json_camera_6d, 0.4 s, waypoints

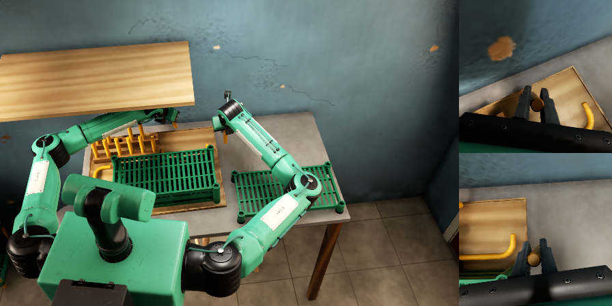R -18 -94 1716, -11 23 97, 97 -20 16, 15. L -228 -150 1767, 26 9 96, 90 35 -27, 15. Base. Camera 1363, 0 -66 -75
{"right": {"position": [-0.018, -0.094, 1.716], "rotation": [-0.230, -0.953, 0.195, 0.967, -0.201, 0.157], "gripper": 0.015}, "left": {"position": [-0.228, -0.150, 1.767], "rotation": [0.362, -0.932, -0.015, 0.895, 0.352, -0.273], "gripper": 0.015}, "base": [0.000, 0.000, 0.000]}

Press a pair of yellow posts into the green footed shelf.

{"right": {"position": [0.131, -0.075, 1.691], "rotation": [-0.173, -0.950, 0.258, 0.982, -0.146, 0.123], "gripper": 0.000}, "left": {"position": [-0.111, -0.109, 1.734], "rotation": [0.377, -0.925, -0.040, 0.887, 0.373, -0.271], "gripper": 0.000}, "base": [0.000, 0.000, 0.000]}
